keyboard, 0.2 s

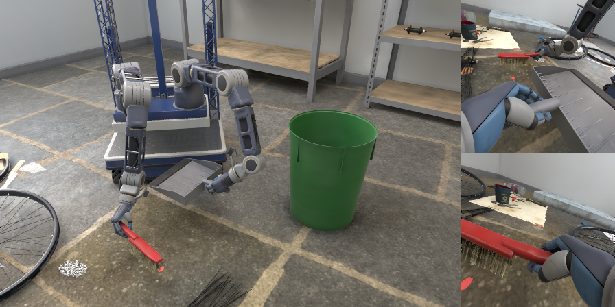R -406 903 979, 32 85 -42, -73 -6 -68, 0, tips 13 34 102, 18 45 104, 4 39 102, -9 37 100. L -100 810 1165, -53 54 66, 63 -27 73, 11, tips 13 -28 104, 17 -57 105, 3 -46 105, -10 -47 102. Camera 1026, -1 50 87, 100 2 0

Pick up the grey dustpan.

R> ring 0 -1 -1 L> d11 f5 s5 q8 x11
